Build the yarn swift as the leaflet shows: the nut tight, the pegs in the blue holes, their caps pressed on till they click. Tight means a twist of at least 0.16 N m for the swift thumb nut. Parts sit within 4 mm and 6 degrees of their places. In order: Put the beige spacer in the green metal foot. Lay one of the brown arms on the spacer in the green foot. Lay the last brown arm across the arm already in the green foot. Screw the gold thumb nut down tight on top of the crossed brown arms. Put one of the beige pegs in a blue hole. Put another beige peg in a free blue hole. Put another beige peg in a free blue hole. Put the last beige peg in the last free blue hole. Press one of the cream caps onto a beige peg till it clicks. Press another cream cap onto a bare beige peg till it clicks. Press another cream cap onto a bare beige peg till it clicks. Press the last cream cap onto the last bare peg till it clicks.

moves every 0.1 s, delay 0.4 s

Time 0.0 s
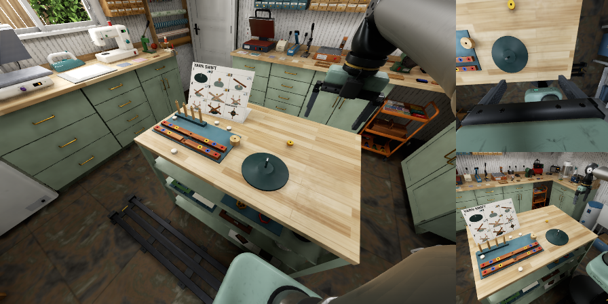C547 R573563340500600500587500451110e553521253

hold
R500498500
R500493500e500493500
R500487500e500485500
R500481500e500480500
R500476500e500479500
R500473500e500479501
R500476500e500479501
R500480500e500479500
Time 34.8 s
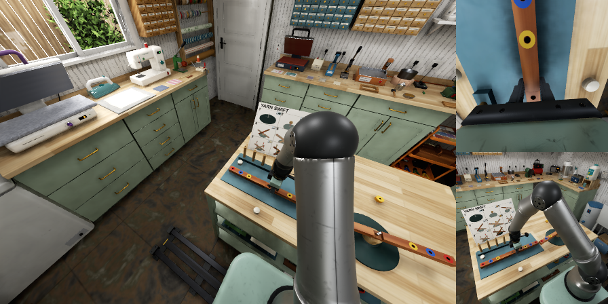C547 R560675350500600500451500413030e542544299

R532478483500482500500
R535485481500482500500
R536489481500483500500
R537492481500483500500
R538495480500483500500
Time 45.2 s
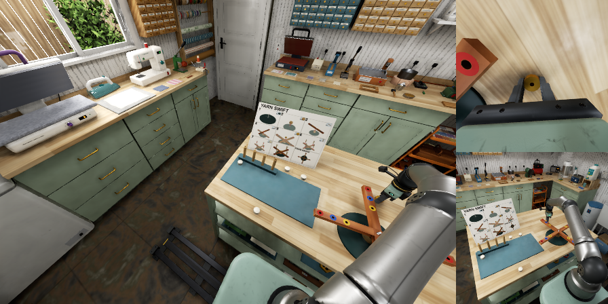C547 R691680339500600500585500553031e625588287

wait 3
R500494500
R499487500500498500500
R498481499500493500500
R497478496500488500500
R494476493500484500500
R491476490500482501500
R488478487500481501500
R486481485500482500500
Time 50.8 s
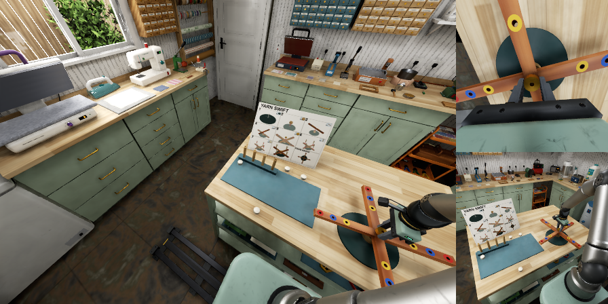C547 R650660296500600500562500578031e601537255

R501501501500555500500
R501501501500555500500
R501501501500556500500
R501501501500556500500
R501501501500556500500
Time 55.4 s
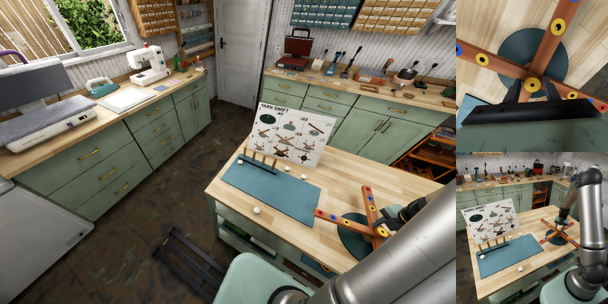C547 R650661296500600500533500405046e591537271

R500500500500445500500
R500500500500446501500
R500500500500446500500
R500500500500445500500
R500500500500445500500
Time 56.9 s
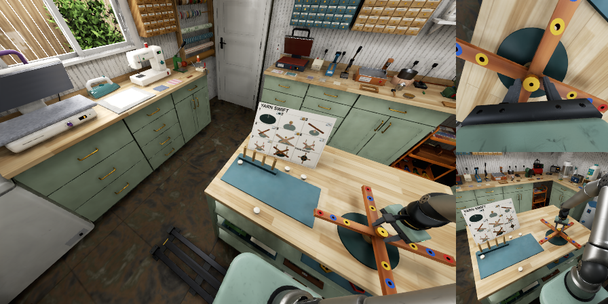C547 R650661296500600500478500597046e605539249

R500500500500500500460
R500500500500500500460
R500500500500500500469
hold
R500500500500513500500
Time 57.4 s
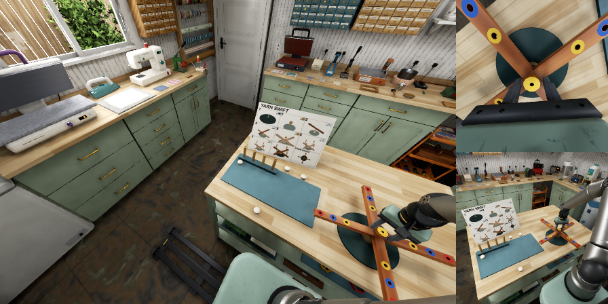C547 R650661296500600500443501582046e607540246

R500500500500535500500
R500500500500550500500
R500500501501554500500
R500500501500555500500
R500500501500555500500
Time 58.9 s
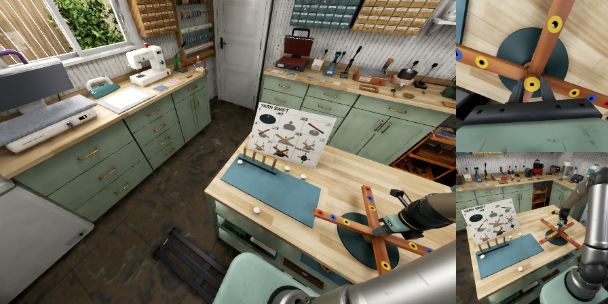C547 R650661296500600500600500495031e597537262

R501500501500554500500
R501500501500555500500
R501501501500555500500
R502501501500555500500
R502501501500555500500
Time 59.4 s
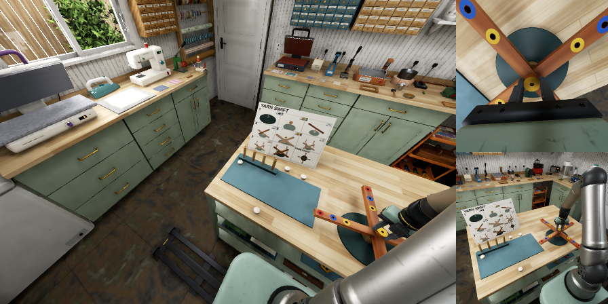C547 R649661296500600500546500411031e592537270

R501501501500554500500e490506520
R501501500500555500500
R501501500500555500500
R501501500500555500500
R501501500500555500500
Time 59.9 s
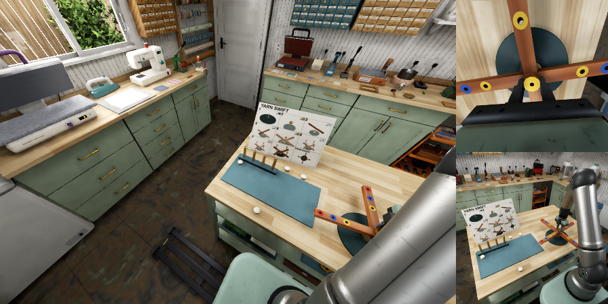C547 R649661296500600500438500422031e586539281

R501501500500555500500
R501501500500555500500
R501501500500555500500
R500501500500555500500
R500501500500542500500
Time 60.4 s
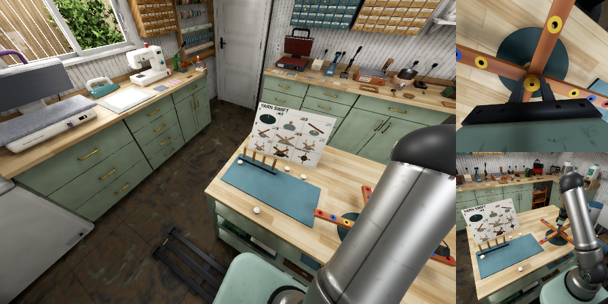C547 R650661296500600500401500515031e581544290

R500500500500520500500
hold
hold
R500500500500500500515
hold
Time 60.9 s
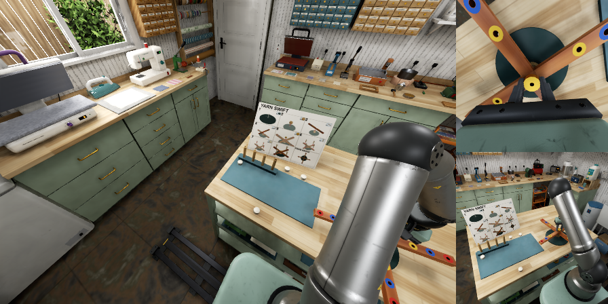C547 R650661296500600500442500582031e577549298

hold
hold
R500501500500496500500
R500501500500477500500
R500500500500456500500
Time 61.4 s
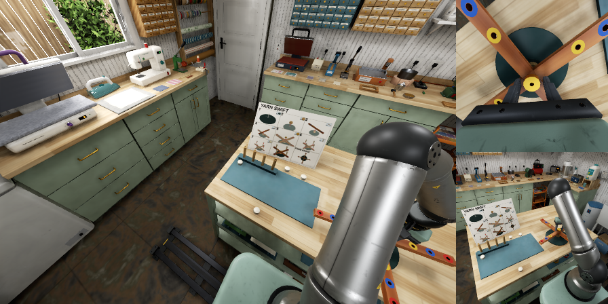C547 R650661296500600500443500582046e577549298

R500499500500447501500
R500500500500445500500
R500500500500445500500
R500499499500445500500
R501500500500445500500
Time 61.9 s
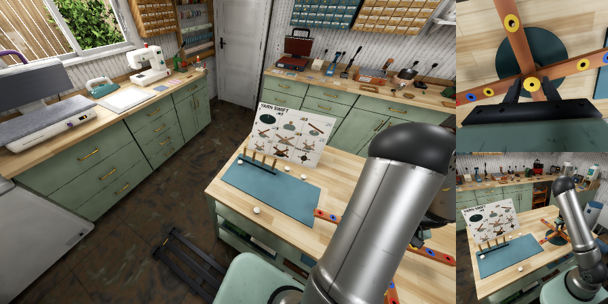C547 R650661296500600500413500549046e578546295

R500500500500446500500
R500500500500446500500
R500500500500445500500
R500500500500445500500
R500499500500446500500
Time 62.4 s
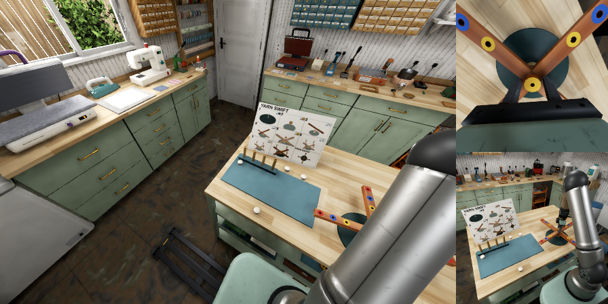C547 R650661296500600500420500440046e585540283

R500500500500446501500
R500500500500445501500
R500500500500445500500
R499500500500446500500
R500500500500446500500
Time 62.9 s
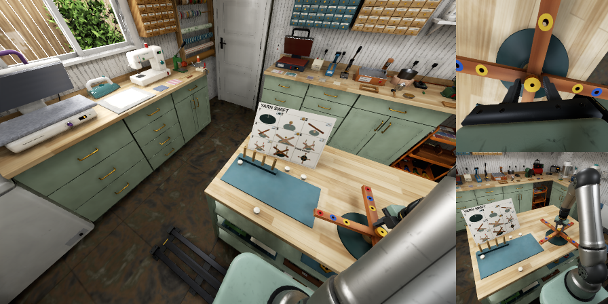C547 R650661296500600500501500400046e589538275

R501500500500445500500
R500500500500445500500
R500500500500446500500
R500500500500446500500
R500500500500445500500
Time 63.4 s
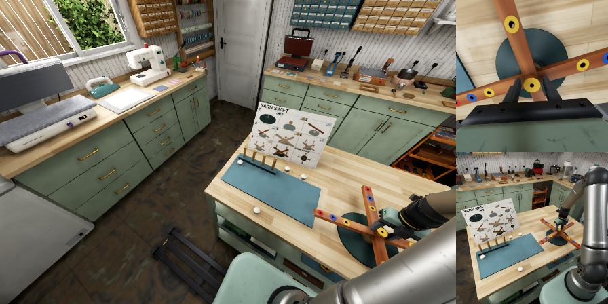C547 R650661296500600500587500451046e594537267

R500500500500445500500
R500500500500445500500
R500500500500446500500
R500500500500446500500
R500500500500445500500e507503487
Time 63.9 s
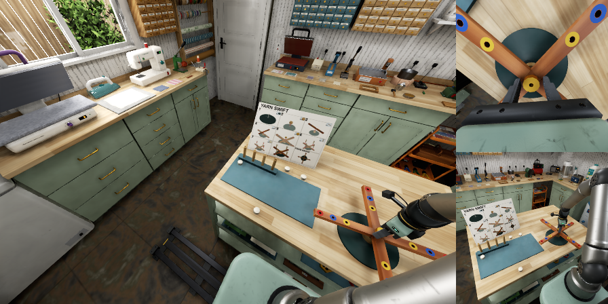C547 R650661296500600500586500551046e599537259

R500500500500445500500
R499501500500446501500
R500501500500450501500
R501500500501469500500
R500499500501489500500
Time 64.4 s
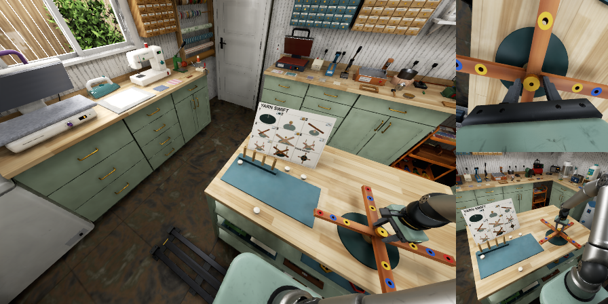C547 R650661296501600500488500599046e604539250

R499500500500498500500
R500500500500500500460
R500500500500501500460
R500500500500501500460
R500500500500500500490
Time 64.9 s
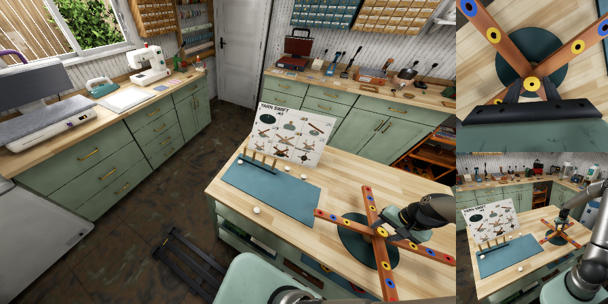C547 R650661296500600500442500582046e607540246

R500500500500504500490
R500500500500523500490
R500501500500544500500
R500501500500553500500
R499501500500555500500
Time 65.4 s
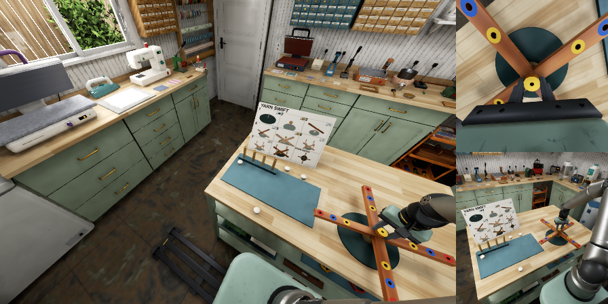C547 R650661296500600500445500583031e607540246

R499501501500555500500
R499501501500554500500
R500501501500554500500
R500501501500555500500
R500501502500555500500
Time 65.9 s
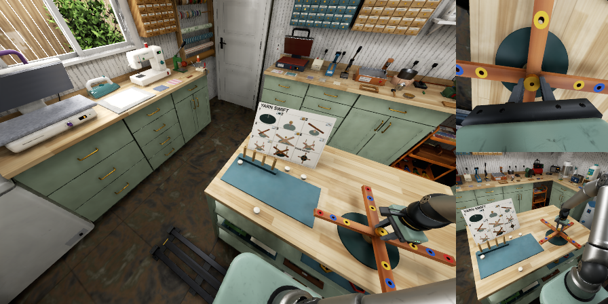C547 R650661296500600500526500597031e603538252

R500501502500555500500
R500501502500555500500
R501501502500555500500
R501501502500554500500
R501501502500555500500
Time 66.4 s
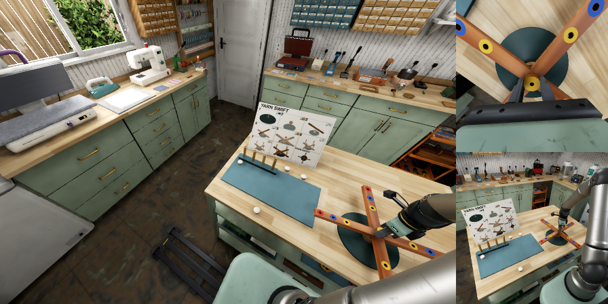C546 R650661296500600500599500516031e597537262

R501501502500555500500
R502501502500555500500
R502501502500555500500
R502501501500555500500
R502501501500555499500
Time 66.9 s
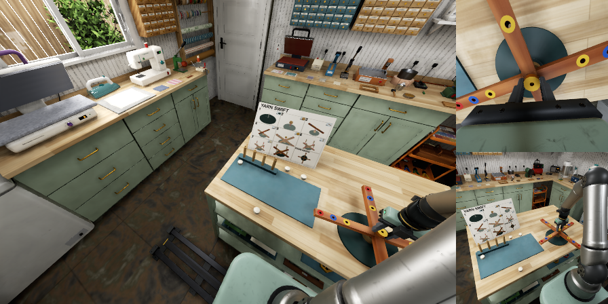C547 R649661296500600500571500430031e594537268

R502501501500554499500
R502501501500554500500e491505520
R502501500500555500500
R502501500500555499500
R502501500500555499500
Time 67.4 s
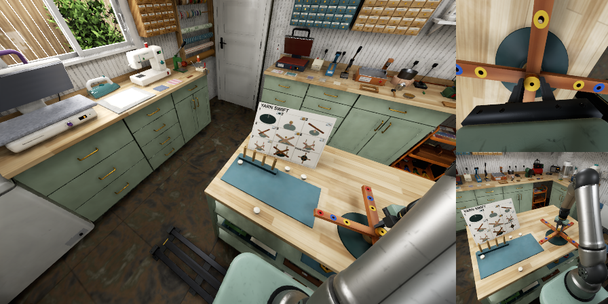C547 R649661296500600500475500403031e589538276

R501501500500555500500
R501501499499555500500
R501501499499555500500
R501501499500555500500
R500501499499555500500
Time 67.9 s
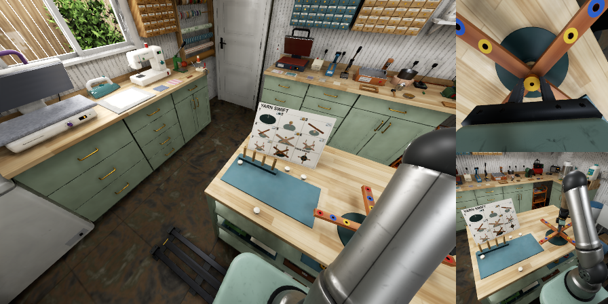C547 R650661296500600500401500484031e583542288

R500501500499551500500
R500501500500531500500
R500501500500511500500
hold
hold
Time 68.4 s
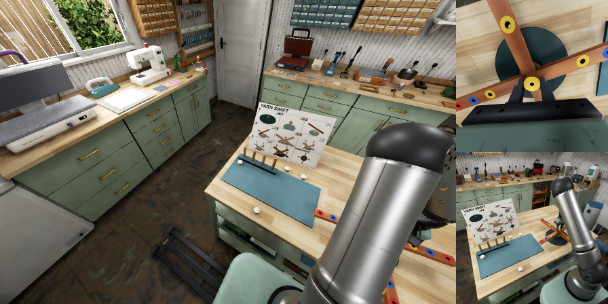C547 R650661296500600500428500570031e578547296

R500501500500499500515
hold
hold
hold
R500500500500496500500
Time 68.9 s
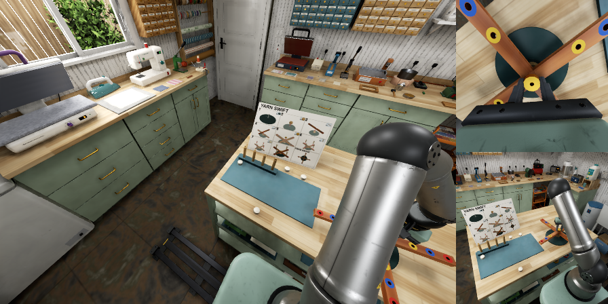C547 R650661296500600500443500582041e577549299

R500500500500477500500
R500500500500456500500
R500499499500447500500
R500499500500446500500
R500500500500445500500
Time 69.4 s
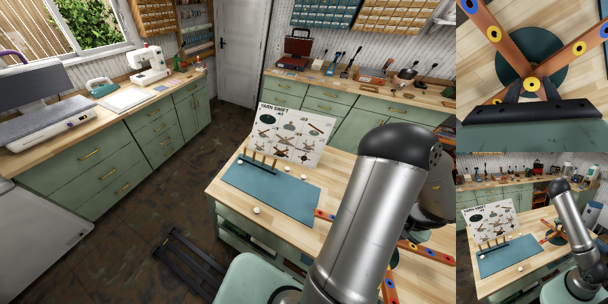C547 R650662296500600500437500577046e577549298

R500500500500445500500
R500500500500445500500
R500500500500446500500
R500500500500446500500
R500500500500445500500
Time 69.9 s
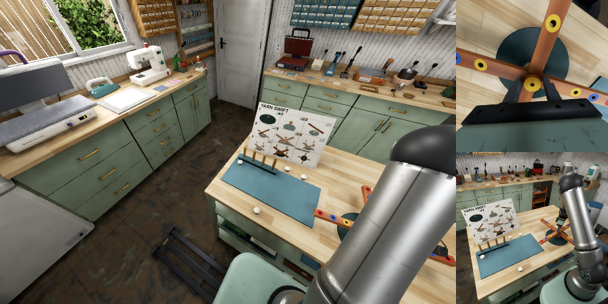C547 R650662296500600500401500487046e582543289

R500500500500445500500
R500500500500446500500
R500499500500445500500
R500500500500445500500
R500500500500446500500
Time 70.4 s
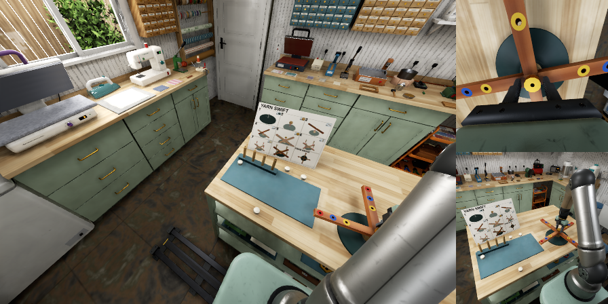C547 R650662296500600500461500408046e587539279

R500500500500446500500
R500500500500445500500
R500500500500445500500
R500500500500445500500
R500500500500446500500
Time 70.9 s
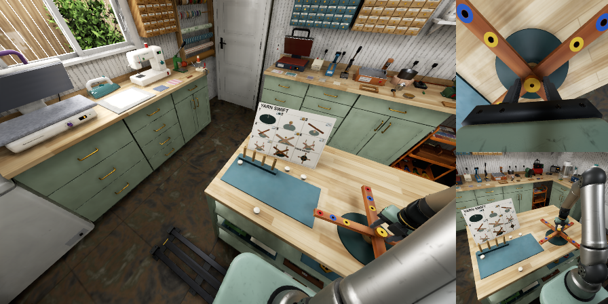C547 R650662296500600500560500420046e592537271

R500500500500446500500
R500500500500445500500
R500500500500445500500
R500500500500446500500e506502489
R500500500500446500500
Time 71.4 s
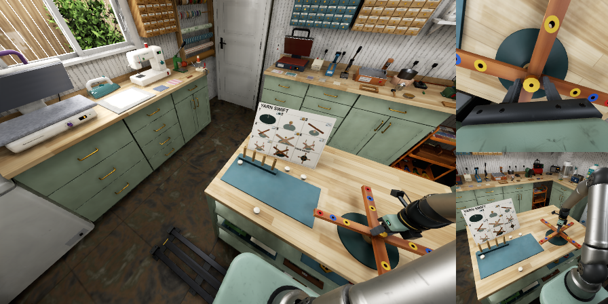C547 R650661296500600500599500512046e597537262

R499500500500445500500
R500500500500445500500
R500500500500446500500
R500500500500445500500
R500501500501449500500
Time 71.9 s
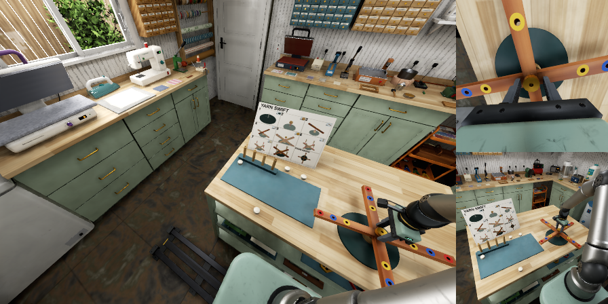C547 R650661296500600500539500592046e602538255

R500500500501469500500
R500500500500489500500
hold
R500500500500501500460
R500500499500501500460
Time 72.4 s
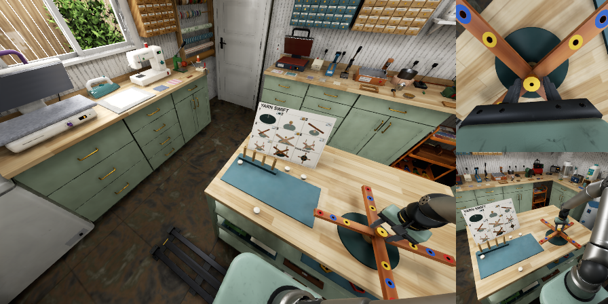C547 R650661296500600500446500584046e607540247

R500500500500500500468
hold
R500500500500504500500
R500500500500524500500
R500500500500544500500
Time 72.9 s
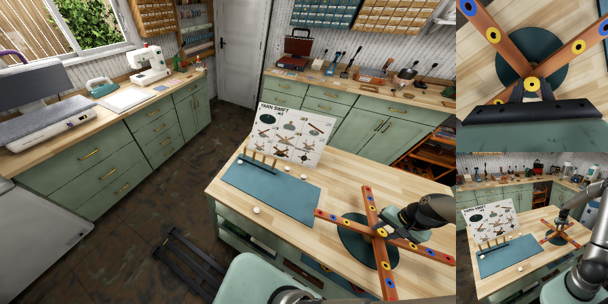C547 R650661296500600500443500582031e607540246

R500501500500553500500
R500501500500555500500
R500501501500555500500
R500501501500555500500
R500501501500554500500
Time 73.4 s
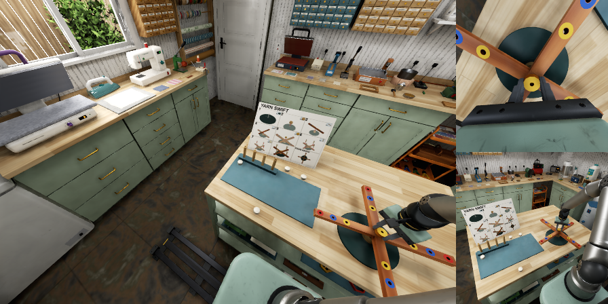C547 R650661296500600500484500599031e605539249

R500501501500554500500
R500501502500555500500
R500501502500555500500
R500501502500555500500
R501501502500555500500
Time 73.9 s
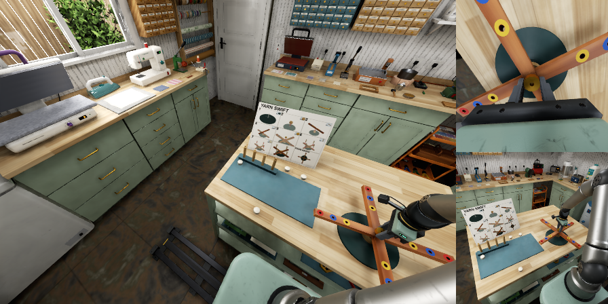C547 R650661296500600500577500564031e600537257

R501501502500555500500
R501501502500555500500
R501501502500555500500
R502501502500554500500
R502501502500554500500
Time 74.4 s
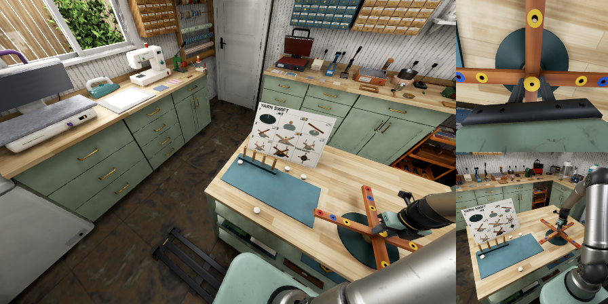C547 R650661296500600500589500455031e595537267

R502501501500555500500
R502501501500555500500
R502501501500555499500
R502501501500555499500
R502501500500555500500
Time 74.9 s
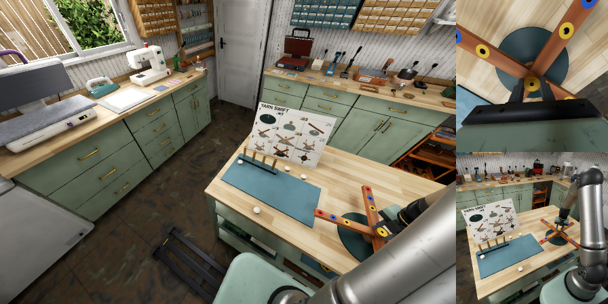C547 R649661296500600500516500401031e591538273

R502501500500555500500
R502501500500554500500
R501501500500554500500e489509522
R501501500499555500500
R501501499499555500500
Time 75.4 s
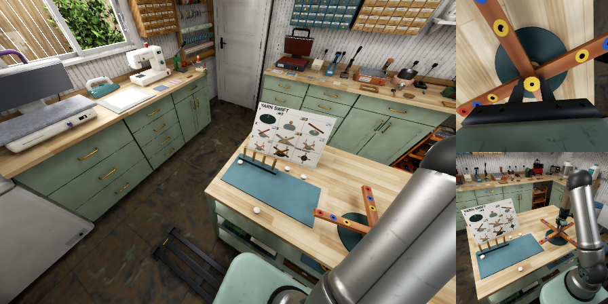C547 R650661296500600500422500437031e586540281

R501501499500555500500
R500501499500555500500
R500501500499553500500
R500501500499540500500
R500501500500525500500
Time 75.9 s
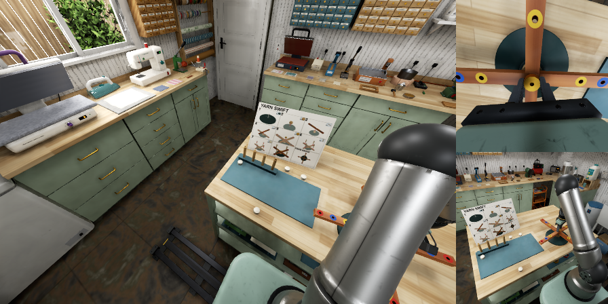C547 R650662296500600500406500535031e580545292

R500501500500512500500
R499501500500505500500
hold
hold
R499501500500501501514
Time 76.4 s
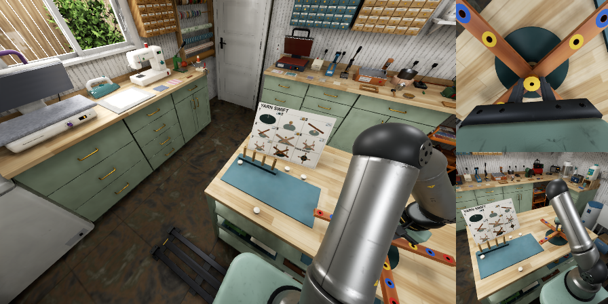C547 R650662296500600500452500588032e576550300

hold
hold
hold
hold
hold
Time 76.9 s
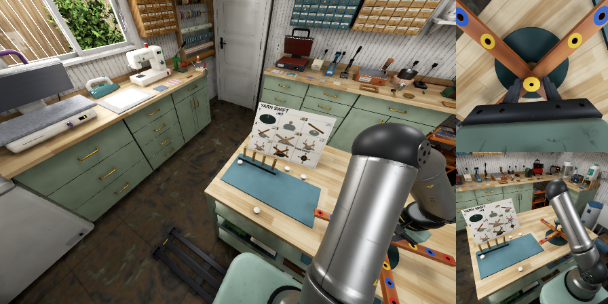C547 R650662296500600500454500589046e576551300

R500496500
R500492500
R500488500
R499485501500500500494
R494482506500496500500
R487481513500490500500
R478483523500486500500
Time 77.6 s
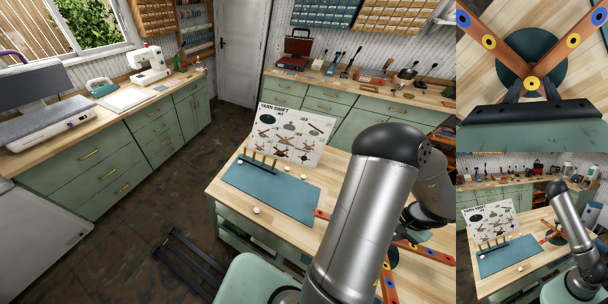C547 R650660296500600500454500589046e576550300

R470486532500483500500
R465490536500481500500
R465492536500481500500
R465494536499482500500
R465495537500482500500
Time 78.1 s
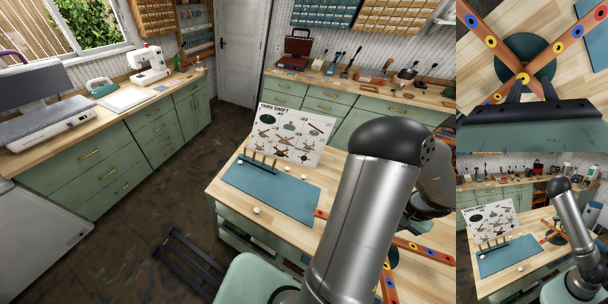C547 R642650304500600501441499581040e564543296

R465496537500481500500
R465495536500481500500
R465495537500482501500
R465495536500482501500
R465495536500481500500
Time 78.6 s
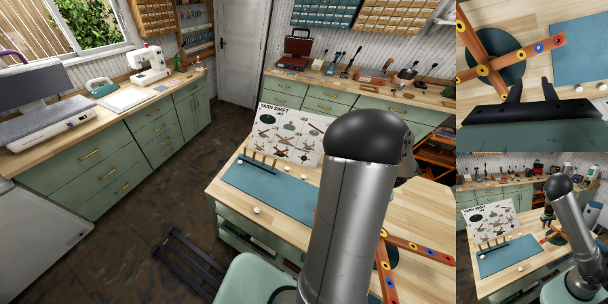C547 R623646323500600500416500554040e551539293

R465495536500481500500
R465495536500482500500
R465495536501482500500
R465495536501481501500
R465496537500481501500
